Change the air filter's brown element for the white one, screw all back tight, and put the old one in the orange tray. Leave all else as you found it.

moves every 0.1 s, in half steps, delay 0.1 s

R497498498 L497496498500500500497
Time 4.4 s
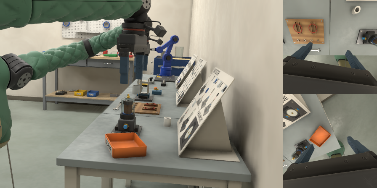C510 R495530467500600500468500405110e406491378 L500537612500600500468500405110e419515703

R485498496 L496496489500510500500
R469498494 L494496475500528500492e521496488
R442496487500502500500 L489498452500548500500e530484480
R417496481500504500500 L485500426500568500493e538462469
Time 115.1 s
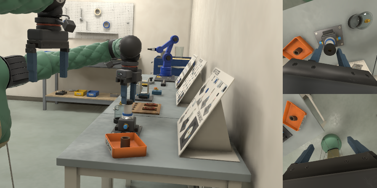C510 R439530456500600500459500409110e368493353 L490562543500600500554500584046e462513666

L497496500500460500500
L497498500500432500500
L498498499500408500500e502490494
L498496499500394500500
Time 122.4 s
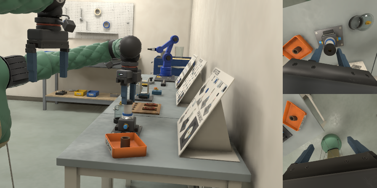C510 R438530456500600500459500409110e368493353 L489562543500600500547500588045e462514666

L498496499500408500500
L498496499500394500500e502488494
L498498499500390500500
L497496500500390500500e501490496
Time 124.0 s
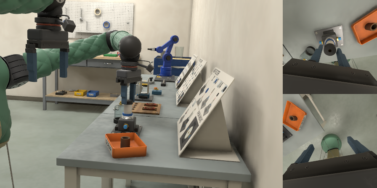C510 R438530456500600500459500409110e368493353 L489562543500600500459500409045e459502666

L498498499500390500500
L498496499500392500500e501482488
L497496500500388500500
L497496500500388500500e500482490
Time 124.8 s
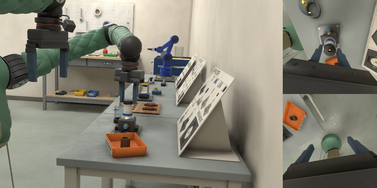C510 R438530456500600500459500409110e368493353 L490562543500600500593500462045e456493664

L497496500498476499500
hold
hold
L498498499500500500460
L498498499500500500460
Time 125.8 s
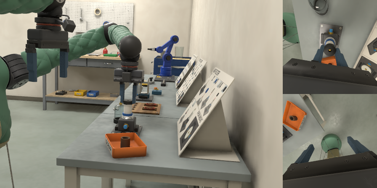C510 R438530456500600500459500409110e368493353 L489562543500600500598500479036e456493664

L497496500500528500500
L497498500500554500500e509506492
L498498499500582500500
L498498499500600500500
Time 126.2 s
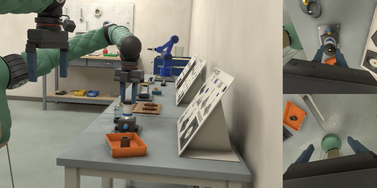C510 R438530456500600500459500409110e368493353 L489562543500600500587500450036e456493665

L498498499500606500500e514520495
L498498499500608500500
L498498499500608500500e512518494
L497498500500606500500
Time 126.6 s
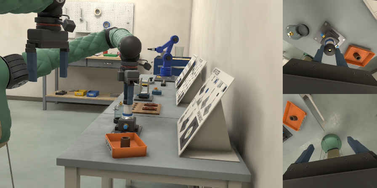C510 R438530456500600500459500409110e368492353 L489562543500600500524500403036e458498665

L497498500500606500500e511518496
L497498500500608500500
L498498499500606500500e512518494
L498498499500608500500
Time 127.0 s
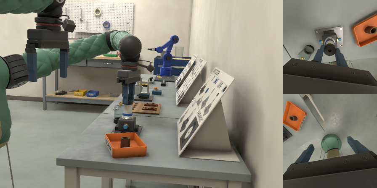C510 R438530456500600500459500409110e368493353 L489562543500600500447500415036e459501666

L498498499500606500500e511516496
L497498500500606500500
L497498500500608500500e510516493
L497498500500608500500
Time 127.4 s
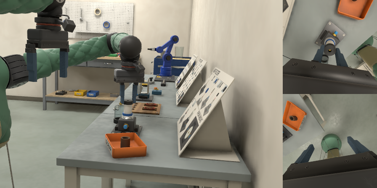C510 R438530456500600500459500409110e368493353 L489562543500600500402500480036e460505666

L498498499500606500500e510514493
L498498499500608500500
L498498499500606500500e510516493
L497498500500608500500
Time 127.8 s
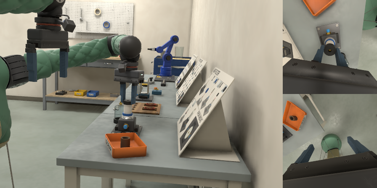C510 R438529456500600500459500409110e368493353 L489562543500600500418500557036e461508666

L497498500500610500500e509516494
L497498500500608500500
L498498499500608500500e509516494
L498498499500596500500
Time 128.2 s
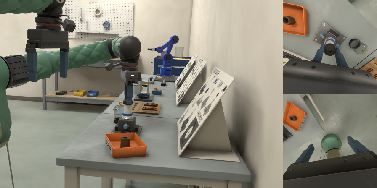C510 R438530456500600500459500409110e368492353 L489562543500600500485500599036e462511666

L498498499500584500500e508510493
L498498499500566500500
L497498500500548500500
L497498500500532500500
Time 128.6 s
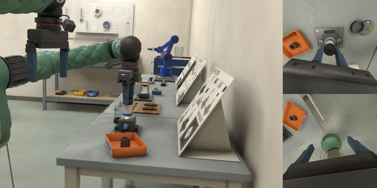C510 R438530456500600500459500409110e368493353 L489562543500600500541500591036e462513666

L497498500500522500500
L497498500500514500500
hold
hold
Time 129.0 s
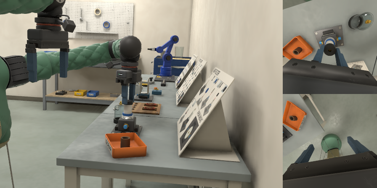C510 R438530456500600500459500409110e368493353 L489562543500600500553500585036e462514666

L498498499500502500519
hold
hold
hold
L497496500
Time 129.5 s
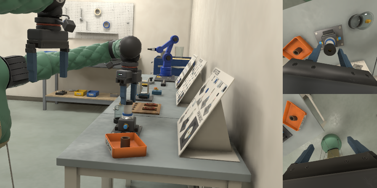C510 R438530456500600500459500409110e368493353 L490562543500600500554500584055e463514666

hold
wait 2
L498492499
L498486499
L498480499
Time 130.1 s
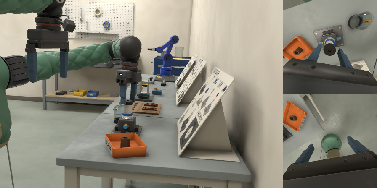C510 R438530456500600500459500409110e368493353 L490562543500600500554500584055e462514666

L497474500500496500503e502488494
L496470502500482500500e500482493
L496468505501466498508
L493472512500444500500
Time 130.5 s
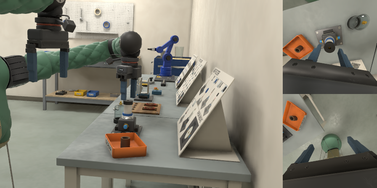C510 R438530456500600500459500409110e368493353 L489557544500600500549500587058e462512666

L490476523500426500507e486492515
L488482536500412500500e478492523
L485486544500404500507e473496530
L484492548500398500500e470502533
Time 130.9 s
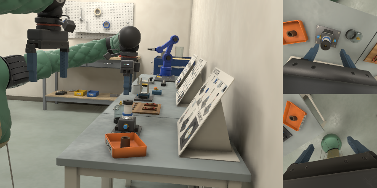C510 R438530456500600500459500409110e368493353 L488553548500600500499500600070e458509670

L484496548500400500506e470506533
L484502548502402501500e470508533
L484504548502398501507
L485506544500400500500
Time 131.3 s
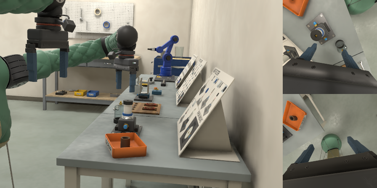C510 R438529456500600500459500409110e368493353 L485552559500600500430500572083e449510679

L486508542500400500500e471512528
L486510539500398500500
L488508533500400500500
L488512529502398501500e482510517
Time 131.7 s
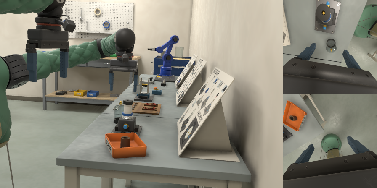C510 R438529456500600500459500409110e368493353 L482555569500600500400500504090e442514687

L492514524502400501500e485504514
L493512520500402500500
L492512517500400500500
L492512514500398500500
